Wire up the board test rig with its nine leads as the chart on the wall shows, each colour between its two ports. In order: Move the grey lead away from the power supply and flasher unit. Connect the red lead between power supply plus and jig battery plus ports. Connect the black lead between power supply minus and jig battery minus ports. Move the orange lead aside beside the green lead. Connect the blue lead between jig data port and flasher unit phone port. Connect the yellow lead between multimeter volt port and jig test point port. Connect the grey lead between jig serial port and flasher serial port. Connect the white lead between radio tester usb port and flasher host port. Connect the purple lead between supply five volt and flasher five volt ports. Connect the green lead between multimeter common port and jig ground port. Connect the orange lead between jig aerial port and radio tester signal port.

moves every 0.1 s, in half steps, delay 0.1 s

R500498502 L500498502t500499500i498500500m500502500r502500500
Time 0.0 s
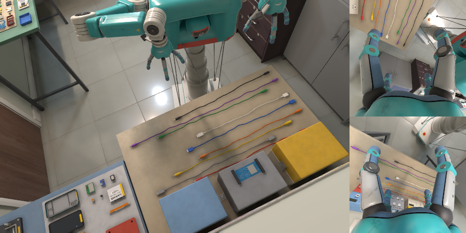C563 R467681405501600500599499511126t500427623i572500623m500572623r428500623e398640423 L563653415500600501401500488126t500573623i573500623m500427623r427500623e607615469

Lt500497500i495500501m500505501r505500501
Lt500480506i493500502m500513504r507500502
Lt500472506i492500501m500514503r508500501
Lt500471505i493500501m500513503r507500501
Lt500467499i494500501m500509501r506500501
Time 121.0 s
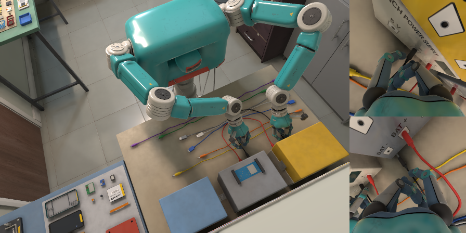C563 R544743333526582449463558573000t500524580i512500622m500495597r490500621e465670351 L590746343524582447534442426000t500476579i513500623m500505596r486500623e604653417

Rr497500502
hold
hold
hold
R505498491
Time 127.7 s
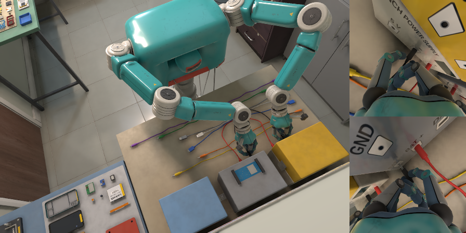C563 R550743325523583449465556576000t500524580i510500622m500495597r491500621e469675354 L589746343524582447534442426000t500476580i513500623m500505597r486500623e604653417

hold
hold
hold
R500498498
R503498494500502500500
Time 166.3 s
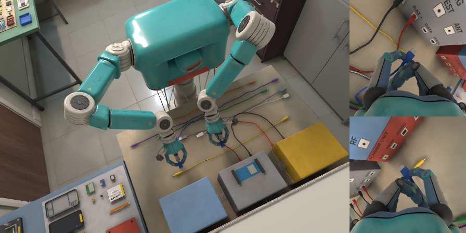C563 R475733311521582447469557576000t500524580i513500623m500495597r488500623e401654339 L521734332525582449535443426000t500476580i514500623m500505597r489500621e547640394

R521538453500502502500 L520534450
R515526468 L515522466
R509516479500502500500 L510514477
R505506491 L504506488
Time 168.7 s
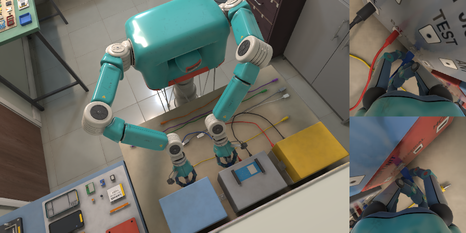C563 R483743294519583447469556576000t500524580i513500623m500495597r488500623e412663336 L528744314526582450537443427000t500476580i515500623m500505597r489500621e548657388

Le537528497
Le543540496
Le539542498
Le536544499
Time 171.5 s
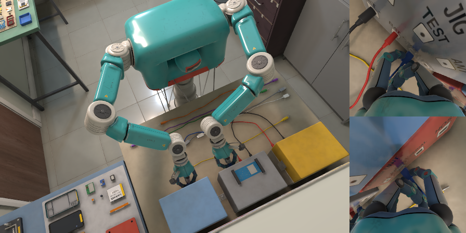C563 R483743293516583446465556575000t500524579i514500623m500495596r489500622e414663336 L528743313531582452535443426000t500476580i516500624m500505597r491500620e560678387

R498498498501498496500 L500500498497498506500
L498500498
hold
hold
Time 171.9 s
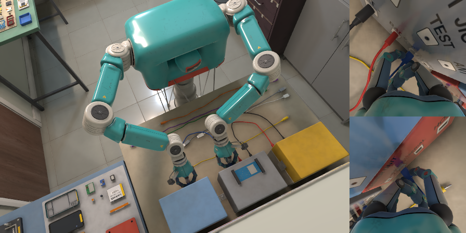C563 R483743293519583447469556577000t500524580i514500623m500495597r489500622e412663336 L528743313526582450537443426000t500476580i516500624m500505597r491500620e564678388

hold
R499498496503498492500 L501498496497500506500
R499498494504500486500 L503498496494500511500
R501500494507504483500 L505498497491504517500
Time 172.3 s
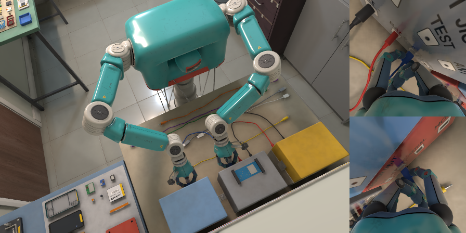C563 R483743293521583448469556577000t500524580i514500623m500495597r489500622e411664336 L528743313525582449538443427000t500476580i516500623m500505597r490500620e565678388

R501500494507506481500 L505500497491506521500
R497500493507498481500 L503500494491498521500
R495498491507488483500 L499500492494488515500
R499498494501498496500 L501500494500498502500e498494500
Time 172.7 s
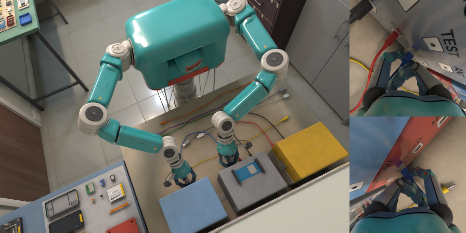C563 R483743293531582452478555580000t500524580i513500623m500495597r488500622e406666336 L529743313513582444545444430000t500476580i515500623m500505597r490500621e572679390

R507498495494510513500 L503500494504510488500
R507498495491502521500 L501500492509502481500
R501498492489490523500 L495500491510490477500
R503498492488498525500e545484499 L497500493510498473500
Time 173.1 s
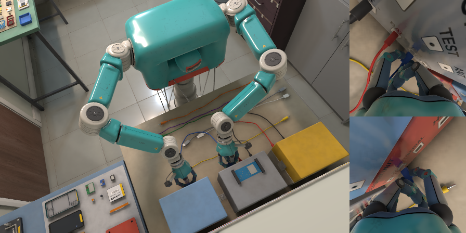C563 R483743294528583451476555580000t500524580i513500622m500495597r488500622e408665336 L529743313516582445542444429000t500476579i515500623m500505597r490500621e569678389

R509498495490510525500 L501500494510510475500
R509498495488502525500 L501500494510502477500
R501498494489490523500 L495500493509490479500
R503498494491498519500 L497500493507498481500
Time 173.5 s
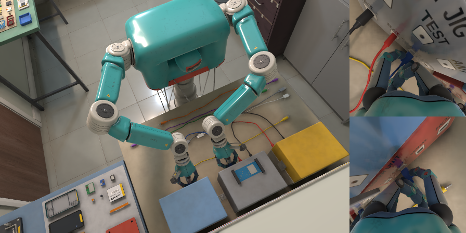C563 R484743293511582444464556575000t500524579i513500623m500495596r488500622e417662336 L528743313533582452532443424000t500476580i516500624m500505597r491500620e559677386

R507498495494510513500 L503498496504510486500
R503498494501502496500 L505498497497502504500
R495496491507490481500 L501498494491490519500
R497498493510498475500 L505500495490498525500
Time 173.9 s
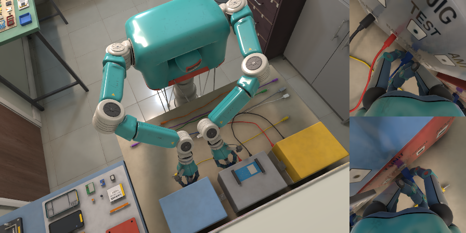C563 R484743293506581442460555573000t500524580i515500623m500495597r490500621e421662336 L528743313539580455528443423000t500476580i516500624m500505597r491500620e555678386

R503498494510512477500 L509500497490512523500
R503498496506506485500 L506498499492508515500
R496498497501496494500 L500500500497496506500
hold
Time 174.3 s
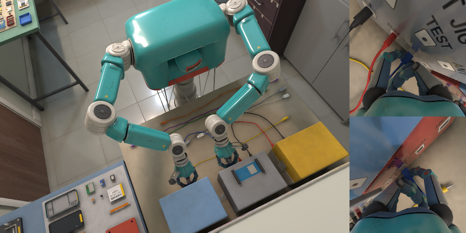C563 R484743293517583447470556577000t500524580i515500623m500495597r490500621e414663336 L528743313525582449535443426000t500476580i516500624m500505597r491500620e564677387

hold
hold
hold
L501498496497500506500
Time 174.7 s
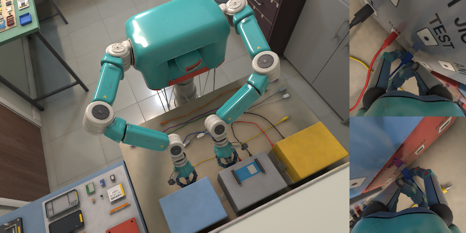C563 R483743293519583447469556577000t500524580i514500623m500495597r489500622e413663336 L528744313526582450537443427000t500476580i516500624m500505597r491500620e564678387

R501498494 L503498496494502513500
R501498494501504496500 L505498497491506517500
R503498494503506492500 L505500497491506519500
R499498494503496494500 L501502494491496521500
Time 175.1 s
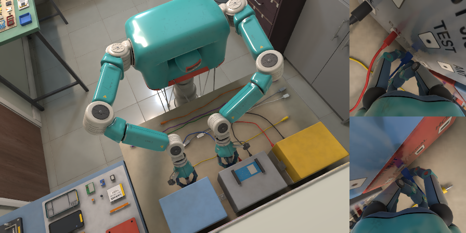C563 R483743293519583447470556577000t500524580i514500623m500495597r489500622e413664336 L528743313519582446540444428000t500476579i516500624m500505597r491500620e568678389

R497498493500488500500 L499500492493488517500
R501498494495498507500 L501500494500498502500
R505498495494510511500 L503500494504510486500
R503498494495502507500 L499500496509502479500
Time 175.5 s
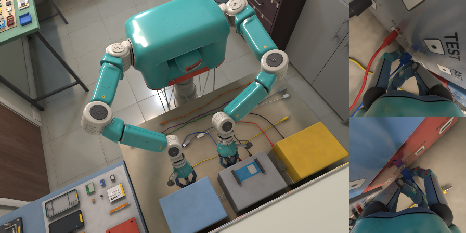C563 R483743293520583448468556577000t500524579i514500623m500495596r489500622e412664336 L528744312513582444547445431000t500476580i514500623m500505597r491500620e572680390

R499498494498490502500 L495500493511490477500
R497500491503498494500 L497500493510498475500
R503500494504510488500 L501500496510510475500e463488492
R503498494501502494500 L501500496510502477500
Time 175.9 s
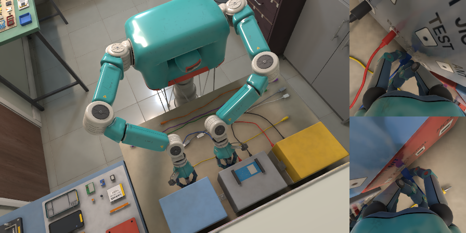C563 R483743293519583447467556576000t500524580i514500623m500495597r489500622e413663336 L528744312527582450538443427000t500476580i514500623m500505597r492500620e563678387

R497498491498490502500 L497500493510490477500
R499498494497494504500 L499500494507498481500
R501498496500504502500 L505498497504510486500
R503498496 L505498497498502502500
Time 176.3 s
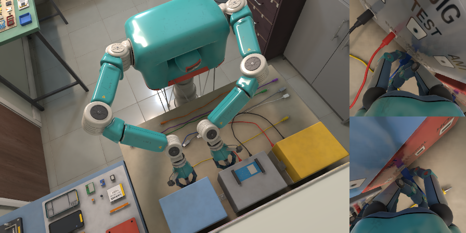C563 R483743293521583448467556576000t500524580i514500623m500495597r489500622e412664336 L528744312540580456529443423000t500476580i514500623m500505597r492500620e553678386

R501498496498502500500 L503498494491490519500
L505498497490498525500
L508498499490512523500
L506498499492508515500
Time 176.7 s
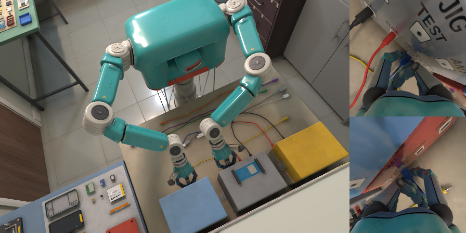C563 R483743293520583447468556576000t500524580i514500623m500495597r489500622e412664336 L528744312532582453535443425000t500476580i514500623m500505597r491500620e559678386

R501498496 L500498500497496506500
hold
hold
hold
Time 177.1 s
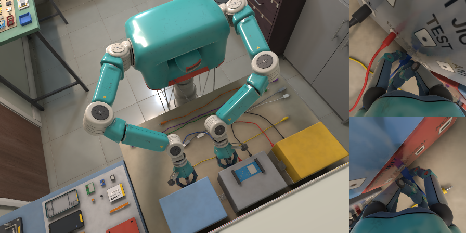C563 R483744293519583447468556576000t500524580i514500623m500495597r489500622e412664336 L528744312526582450537443427000t500476579i513500623m500505597r491500621e563678387

R501496496
R503496494500502500500
R505496495501506496500
R505496495501506492500
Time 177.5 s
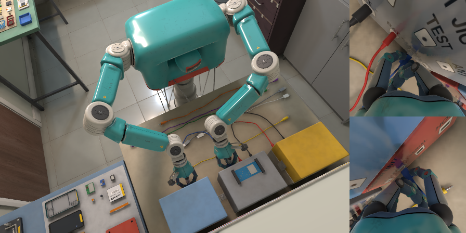C563 R483744293519583447469556577000t500524579i514500623m500495596r489500622e413664336 L528744312526582450537443427000t500476580i513500623m500505597r491500621e563678387

R499496494501496494500
R497496493500488500500
R501496494497498508500
R507496495494510511500
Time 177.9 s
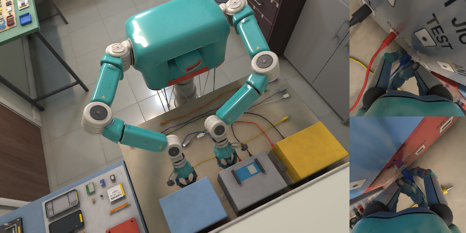C563 R483743293522583449469556577000t500524580i514500623m500495597r489500622e411664336 L528744312526582450537443427000t500476580i513500622m500505597r491500621e563677387

R505498495495502509500
R499498494498490502500
R499498492501498492500
R503498494504510488500
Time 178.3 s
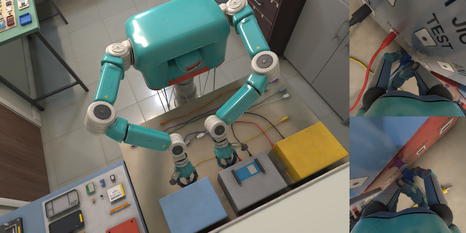C563 R484743293518583447466556575000t500524580i514500623m500495597r489500622e414663336 L528744312526582450537443427000t500476580i513500622m500505597r490500621e563677387

R501498494501502494500
R497496491498490502500
R499496494497494504500
R503496496498502502500
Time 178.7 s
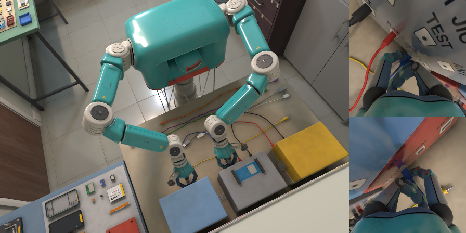C563 R483743293521583448468556576000t500524580i514500623m500495597r489500622e412664336 L528744312526582450537443427000t500476580i513500622m500505597r490500621e563677387

R502498498498504500500
hold
hold
R501498496496500499500
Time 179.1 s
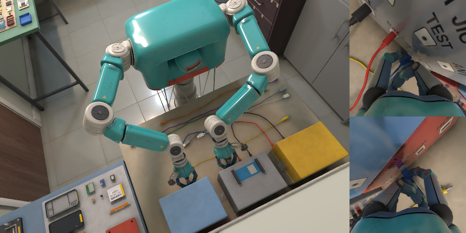C563 R484743293520582447468557576000t500524580i514500623m500495597r489500622e412664336 L528744312526582450537443426000t500476579i513500622m500505597r490500621e563677387

R503500496492500497500
R503500496492500497500
R501500496494500497500
R501500496496500497500
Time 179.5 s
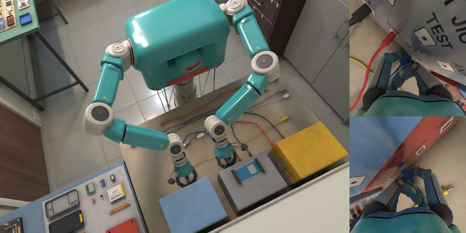C563 R484744293521580444469560574000t500524579i514500623m500495596r489500622e412665336 L528744312526582450537443427000t500476580i513500622m500505597r490500621e563677387

hold
hold
hold
Ri508500500r493500499
Ri507500499
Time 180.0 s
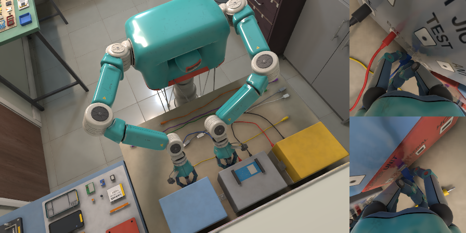C563 R484744293521579443470561573000t500524580i514500623m500495597r489500622e411665336 L528744312526582450537443426000t500476580i513500622m500505597r490500621e563677387

Ri507500499r493500499
Ri506500500r492500499
Ri502500501r494500502
Ri500500501r497500502
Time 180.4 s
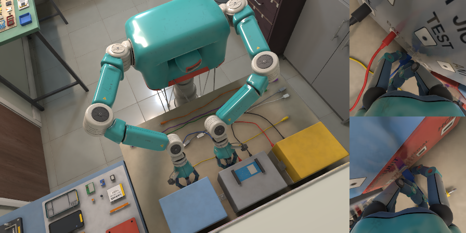C563 R484744292521579443470561573000t500524580i521500622m500495597r482500620e412665336 L528744312526582450537443426000t500476580i513500622m500505597r490500621e563677387

Ri498500501r500500503
hold
hold
hold
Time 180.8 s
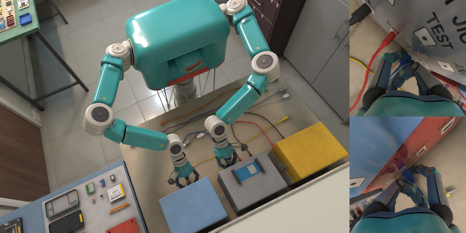C563 R484744292521579443470561573000t500524580i520500623m500495597r479500623e412665336 L528744312526582450537443426000t500476580i513500622m500505597r490500621e563677387

R497498508502500500500
R492498513504498501500
R491498517504498501500
R491498517504498501500
